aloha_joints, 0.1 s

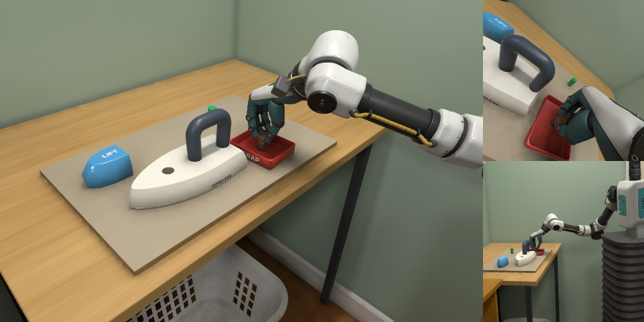R joints 8 40 105 18 -71 34, 493 -455 53, 8 -4 -100, 91 -40 9, 11, tips 15 33 124, 21 60 125, 4 59 126, -12 53 122, -28 55 109. Torso joints 315. Base. Camera 313 171 431, 28 -78 -56, -93 -36 4
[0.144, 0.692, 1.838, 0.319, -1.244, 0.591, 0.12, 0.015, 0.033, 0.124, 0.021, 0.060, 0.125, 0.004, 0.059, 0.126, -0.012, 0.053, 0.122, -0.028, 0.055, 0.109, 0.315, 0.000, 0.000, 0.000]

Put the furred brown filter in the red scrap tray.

[0.144, 0.692, 1.838, 0.320, -1.244, 0.591, 0.00, 0.015, 0.035, 0.123, 0.021, 0.059, 0.125, 0.004, 0.058, 0.125, -0.012, 0.054, 0.122, -0.028, 0.056, 0.109, 0.315, 0.000, 0.000, 0.000]
